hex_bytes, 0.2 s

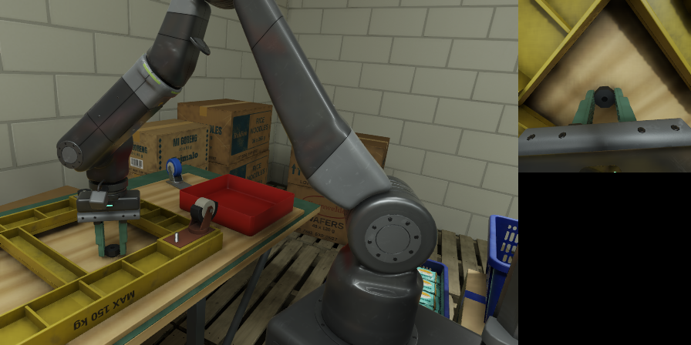R -271 385 621, 0 100 0, -95 0 -30, 29. Base. Camera 413, 3 30 95, 100 -8 0

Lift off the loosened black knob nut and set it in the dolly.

7FE7FD80A80080080097E800800800
